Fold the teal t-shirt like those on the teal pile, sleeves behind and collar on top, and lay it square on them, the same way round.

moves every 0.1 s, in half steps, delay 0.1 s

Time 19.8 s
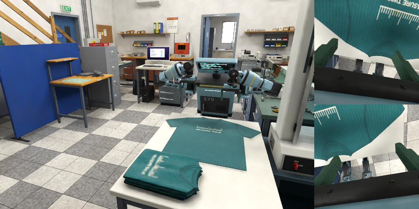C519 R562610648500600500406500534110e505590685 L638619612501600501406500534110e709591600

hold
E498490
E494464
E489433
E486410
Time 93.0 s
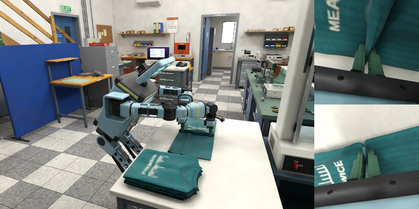C519 R595673575506600498466500406007e518615551 L546673591500600500466500406008e562617667

R500500500 L501500502
R498490501 L499488503
R498478501 L497478503
R496468501 L496468501
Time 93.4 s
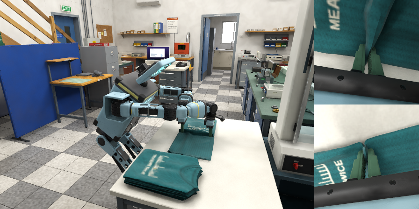C519 R595671575506600497466499406007e519615551 L546671592500600501466501406008e562616667

R496462501 L494464502
R496460500501500502500 L494460502
R496458500 L496458501
R494456502 L494456502
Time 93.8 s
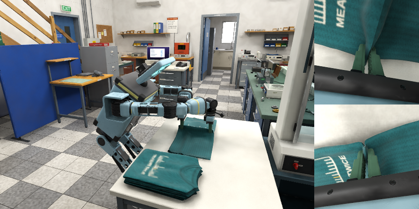C519 R594663575505600497466499406007e518611550 L545663592500600500466500406008e563612667

R494454502 L494454502
R494450502 L493450503
R494450502 L493450503e498464501
R494450502 L494450500e498464501
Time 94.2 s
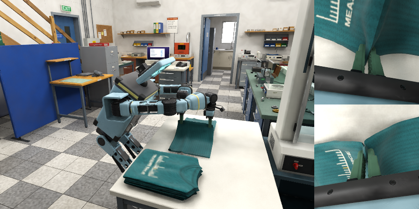C519 R593653575505600497466499406007e518606549 L543653593500600500466500406008e563607667

R494452502503498501500 L494450502
R494452502 L493452503
R496450501 L494452502
R494454502 L494454502
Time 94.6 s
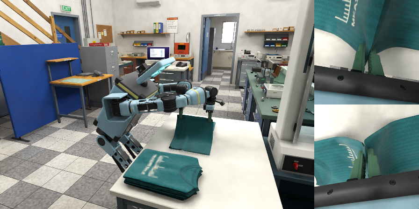C519 R592642576505600498466500406007e518600549 L542642593500600500466501406008e562601666

R494458502 L494456502
R496462501 L496460501e494466500
R496464501 L496464501e491454505
R496466501 L496466501e491458505
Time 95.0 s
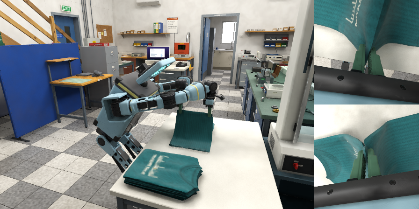C519 R591633576505600498467500406007e517595551 L541633594500600501466501406008e561595666

R496470501 L496470501498500501500
R498478501 L496478501
R498488501 L498486501
R500496500
